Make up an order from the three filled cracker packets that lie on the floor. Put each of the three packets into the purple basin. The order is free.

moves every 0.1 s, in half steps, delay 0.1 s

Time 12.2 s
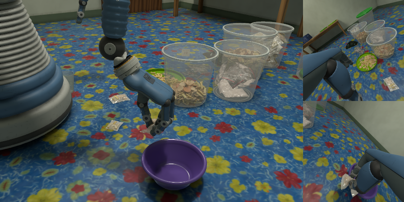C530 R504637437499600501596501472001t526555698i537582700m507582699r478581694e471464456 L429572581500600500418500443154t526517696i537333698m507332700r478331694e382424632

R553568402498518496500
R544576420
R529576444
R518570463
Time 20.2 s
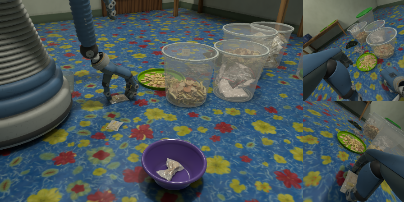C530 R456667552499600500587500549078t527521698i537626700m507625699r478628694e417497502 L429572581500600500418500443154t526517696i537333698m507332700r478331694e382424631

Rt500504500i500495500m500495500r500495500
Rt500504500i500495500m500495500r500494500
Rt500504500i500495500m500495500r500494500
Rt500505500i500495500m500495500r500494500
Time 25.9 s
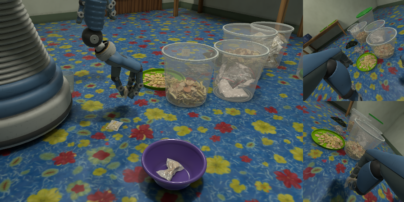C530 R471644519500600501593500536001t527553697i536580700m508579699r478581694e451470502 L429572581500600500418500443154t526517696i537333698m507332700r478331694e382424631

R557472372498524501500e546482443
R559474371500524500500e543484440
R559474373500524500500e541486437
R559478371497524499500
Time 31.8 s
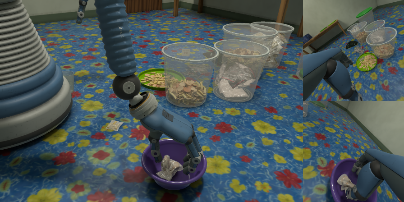C530 R518654415502600500599498484070t526526698i537623699m507623700r478624694e453487440 L429572581500600500418500443154t526517696i537333698m507332700r478331694e382424632

R450418563t500505499i500498500m500498499r500494500
R432424585500502504500t500501500i500500501m500499500r500497500
R419438600t500504499i500498500m500498499r500502500
R411456611500504504500t500499500i500499500m499500500
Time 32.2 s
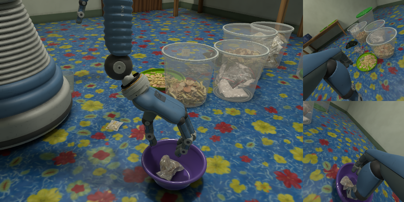C530 R511641424502600500599498484066t526530698i537622700m507622699r478619694e467471449 L429572581500600500418500443154t526517696i537333698m507332700r478331694e382424632

R408474614
R405490618502504504500m500501500
R405502618502504504500
R404512616502504504500
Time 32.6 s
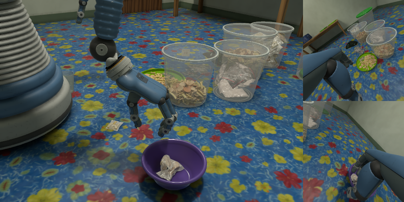C530 R497635442502600499598498481066t526529697i537621700m507621699r478622694e470465462 L429572581500600500418500443154t526517696i537333698m507332700r478331694e382424632

R405522618502504504500
R404530616502504504500
R406538615501504502500
R407544612
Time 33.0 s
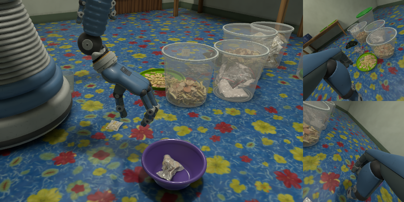C530 R483638458501600499598499479066t526529698i537621700m507622699r478622694e465468475 L429572581500600500418500443154t526517696i537333698m507332700r478331694e382423631

R412552610500502500500
R415558602501502502500
R425560590
R437558574502502499500
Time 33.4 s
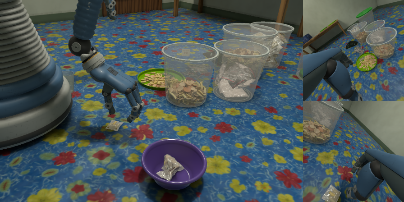C530 R467647478501600499597499477067t526529698i537621700m507622699r478622694e455477486 L429572581500600500418500443154t526517696i537333698m507332700r478331694e382423631

R451550556
R466540540
R482522522
R492508511
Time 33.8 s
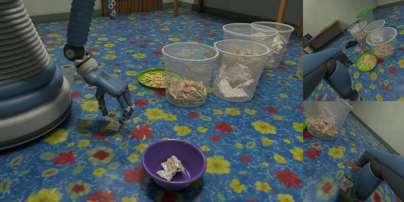C530 R459656488501600499597499476067t526529698i537621700m507622699r478622694e444486490 L429572581500600500418500443154t526517696i537333698m507332700r478331694e382423631

hold
hold
hold
R502512499501500502500
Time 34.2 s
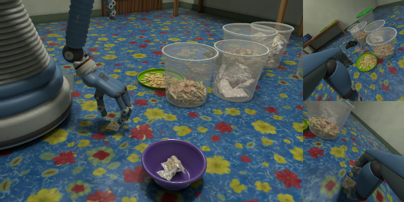C530 R457658490501600500597499476067t526529698i537621700m507622699r478622694e442487490 L429572581500600500418500443154t526517696i537333698m507332700r478331694e382423631

R504526498
R504536498
R501536497t500503500i500496500m500496500r500495500
R500528500500500500500t500504500r500494500
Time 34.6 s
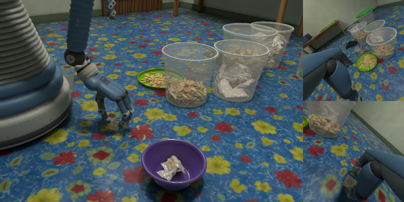C530 R458663490500600500597500476066t526529698i537621700m507622699r478622694e440490489 L429572581500600500418500443154t526517696i537333698m507332700r478331694e382424631

R499522498i500495500m500496500r500494500
R500512500t500503500i500496500m500496500r500494500
Rt500503500i500496500m500496500r500494500
Ri500496500m500496500r500494500
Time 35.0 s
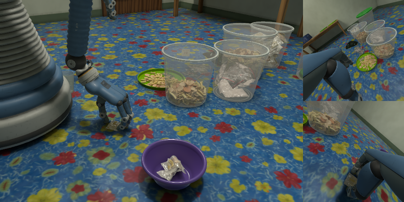C530 R458667490499600500597501476056t527533698i537615700m507616699r478613694e436494487 L429572581500600500418500443154t526517696i537333698m507332700r478331694e382423631

Rt500503500i500496500m500496500r500494500
Rt500503500i500496500m500496500r500494500
Rt500504500i500496500m500496500r500494500
Rt500504500i500496500m500496500r500494500
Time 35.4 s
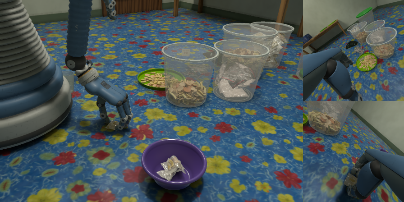C530 R458667490499600500597501476048t527536698i537610700m507611699r478606694e435494487 L429572581500600500418500443154t526517696i537333698m507332700r478331694e382424631

Rt500504500i500496500m500496500r500494500
Rt500504500i500496500m500496500r500494500
Rt500504500i500496500m500496500r500494500
Rt500504500i500496500m500496500r500494500
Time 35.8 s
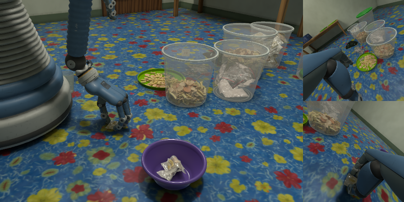C530 R458667490499600500597500476039t527541698i537605700m507606699r478598694e435494487 L429572581500600500418500443154t526517696i537333698m507332700r478331694e382424631

Rt499504500i500495500m500496500r500494500
Rt499504500i500495500m500496500r500494500
Rt500505500i500495500m500496500r500494500
Rt500505500i500495500m500496500r500494499
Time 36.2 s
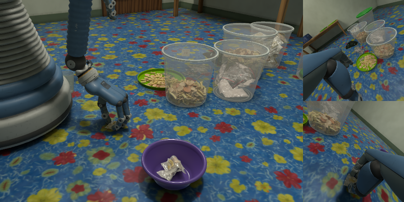C530 R458667490500600500597500476029t526545698i537600700m507601699r478590694e435494487 L429572581500600500418500443154t526517696i537333698m507332700r478331694e382424631

Rt500505500i500495500m500495500r500494499
Rt500505500i500495500m500495500r500494500
Rt500506500i500494500m500495500
Rt500506500i500494500m500495500r500497500
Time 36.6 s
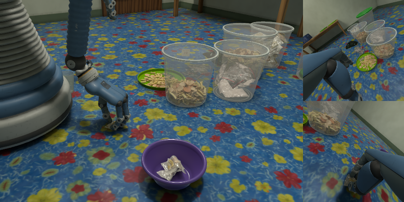C530 R458667490499600500597501476019t527550698i537594700m507596700r478583694e435494487 L429572581500600500418500443154t526517696i537333698m507332700r478331694e382424631

Rt500506500i500493500m500495500
Rt500507500i500493500m500494500
Rt500507499i500492499m500494499
R500492500t500508499i500491499m500494499
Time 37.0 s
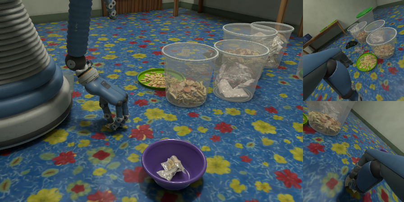C530 R458667490500600500597500476008t527555699i537588701m507591700r478581694e436494487 L429572581500600500418500443154t526517696i537333698m507332700r478331694e382424631

R500486500t500508499m500494499
R500474500m500494500
R501462497t500502500m500494500
R502450495t500502499m500494499
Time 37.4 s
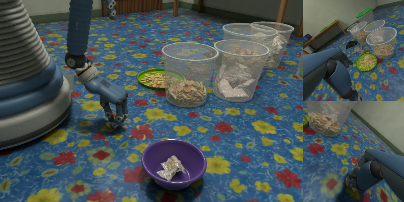C530 R458665490500600500597500476000t527559699i537584701m507586700r478581694e437493487 L429572581500600500418500443154t526517696i537333698m507332700r478331694e382424631

R507440492t500508498i500494498m500498498
R508442489t500512497i500493498m500499498
R511446486t501514496i500492497m500499498
R509460487
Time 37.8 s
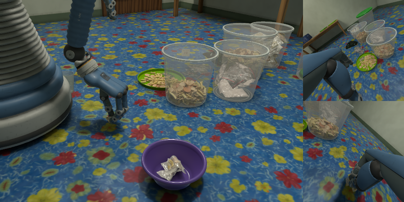C530 R459656489500600500597500476000t526559699i537584701m507584699r478581694e444486490 L429572581500600500418500443154t526517696i537333698m507332700r478331694e382424631

hold
hold
hold
hold
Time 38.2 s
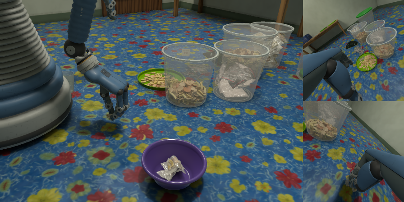C530 R460652487500600500597501476000t527558699i537582700m507583699r478581694e448482490 L429572581500600500418500443154t526517696i537333698m507332700r478331694e382424631

hold
hold
hold
hold
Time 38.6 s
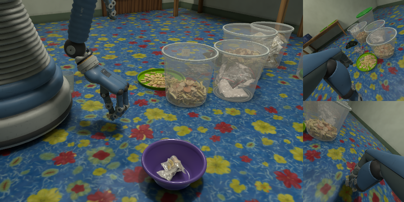C530 R460652487499600500597501476000t527558699i537581700m507583699r478581694e448482490 L429572581500600500418500443154t526517696i537333698m507332700r478331694e382424631

hold
hold
hold
hold
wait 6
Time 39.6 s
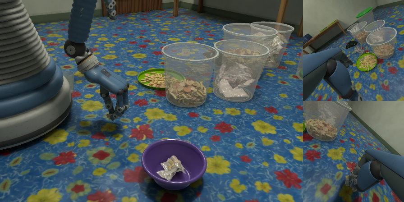C530 R460652487499600500597501476000t526558699i537581700m507583699r478581694e448482490 L429572581500600500418500443154t526517696i537333698m507332700r478331694e382424631

hold
hold
hold
hold
R514488482
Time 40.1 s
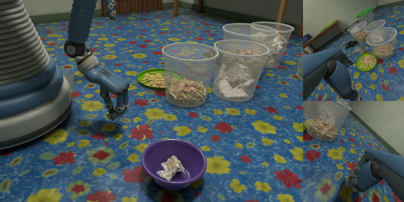C530 R460652487499600500597501476000t526559699i537580700m507583699r478581694e448482490 L429572581500600500418500443154t526517696i537333698m507332700r478331694e382424631

R530478464500502500500
R550466441
R562460425500504500500
R573458411500506500500
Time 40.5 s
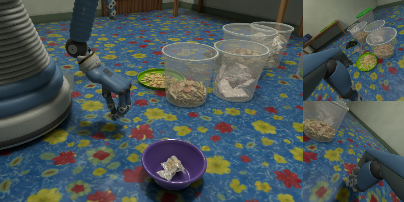C530 R463651484500600500597500475000t526559699i537580700m507583699r478581694e451479488 L429572581500600500418500443154t526517696i537333698m507332700r478331694e382424631

R581458400500508500500
R585460394500508500500
R586460391500510500500
R589464392499510498500
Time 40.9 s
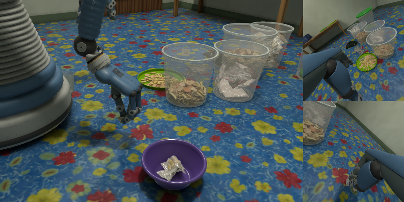C530 R476644468500600500596500472000t525559699i537580700m507583699r478581694e461473479 L429572581500600500418500443154t526517696i537333698m507332700r478331694e382424631

R590468391497510499500
R589474389497510499500
R591478389499510498500
R591486389499510498500
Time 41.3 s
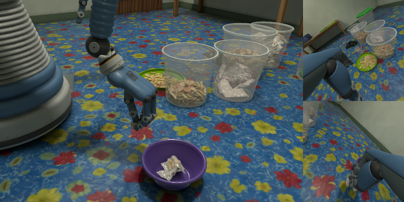C530 R489640452499600500594501467000t525559699i537580700m507583699r478581694e467467468 L429572581500600500418500443154t526517696i537333698m507332700r478331694e382424631

R589494388499508498500
R589508389499508498500
R587520393
R580538403498506496500
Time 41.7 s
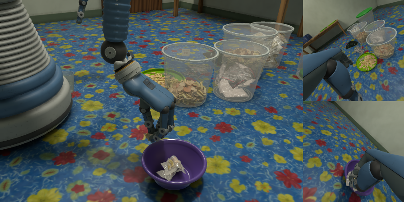C530 R505639432499600500592501462000t525559699i537580700m507583699r478581694e470466456 L429572581500600500418500443154t526517696i537333698m507332700r478331694e382423632

R566556416
R548566438
R531568459i499496499
R515556480t502505498i500508502m500506501r500507501
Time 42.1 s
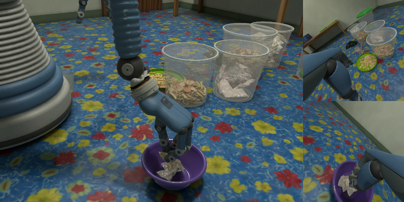C530 R517647418498600500591502460000t525559699i537579700m507583699r478581694e462478445 L429572581500600500418500443154t526517696i537333698m507332700r478331694e382423632

R505544496t502490499i500518502m500519501r500515500
R497524504t502478500i500529500m500528501r500533502
Rt501476501i500526499m500520500r500525500
R494502507t500486500i500521498m500511500r500515499
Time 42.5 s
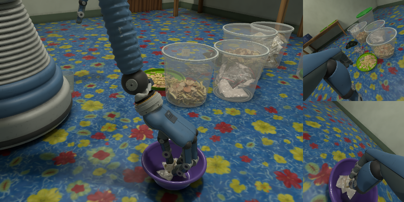C530 R520656414498600500591502459010t526556697i537589702m507595700r478592694e450491442 L429572581500600500418500443154t526517696i537333698m507332700r478331694e382424632

Rt500496500i500511498
Ri500502499
Ri500498500
R498492501500500500500i500497501
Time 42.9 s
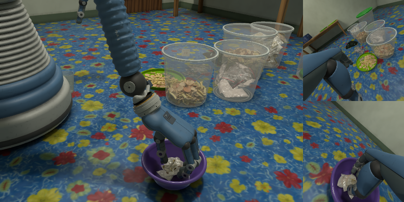C530 R520658414500600500591500459050t526537698i537615699m507612700r478613694e448492442 L429572581500600500418500443154t526517696i537333698m507332700r478331694e382423632

hold
R497492499
hold
hold
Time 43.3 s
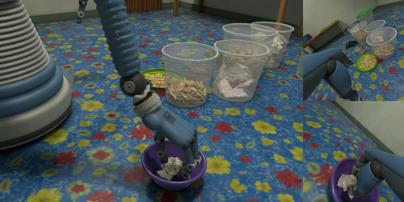C530 R520658415500600500591500459048t526537698i537612700m507612700r478613694e448492443 L429572581500600500418500443154t526517696i537333698m507332700r478331694e382424632

R499472498
R499450498
R500422500
R496406502t500497500i500504500m500504500r500504500
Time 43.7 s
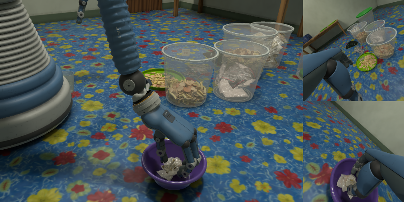C530 R520655414501600499591499459048t526537698i537612700m507612700r478613693e452488443 L429572581500600500418500443154t526517696i537333698m507332700r478331694e382424632

R489392505t500488500i500512500m500512500r500512500
R479384508t500480500i500520500m500518500r500517500
R460384510t500478500i500521500m500519500r500518500
R444392513m500515500r500515500
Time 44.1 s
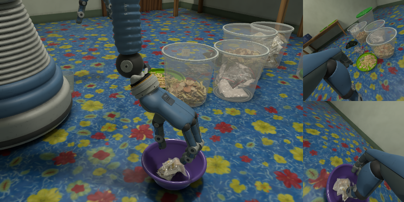C530 R519639415502600499591497459071t526527698i537624700m507623700r478624694e468469445 L429572581500600500418500443154t526517696i537333698m507332700r478331694e382424632

R433410516
R431426517
R439444516
R449456513
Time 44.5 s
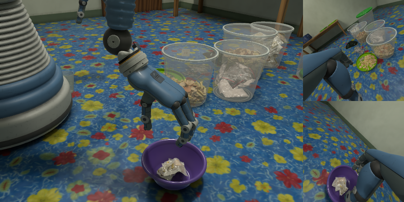C530 R511625416502600499591498459099t526512698i537637700m507638700r478638694e477452445 L429572581500600500418500443154t526517696i537333698m507332700r478331694e382423632

R467470509
hold
hold
R497496499
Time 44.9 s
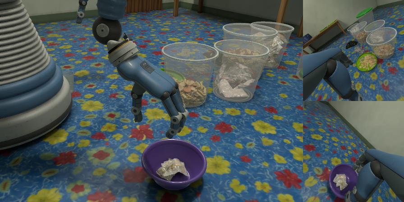C530 R503618419501600499591499459100t526512698i537637700m507638700r478639694e479447445 L429572581500600500418500443154t526517696i537333698m507332700r478331694e382423632

hold
hold
hold
hold
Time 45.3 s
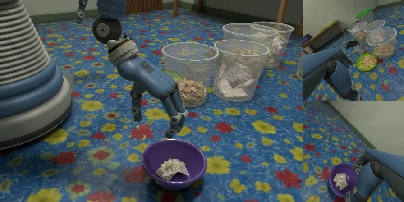C530 R503618418500600500591500459100t526512698i537637700m507638700r478639694e479447445 L429572581500600500418500443154t526517696i537333698m507332700r478331694e382423632

hold
hold
hold
hold
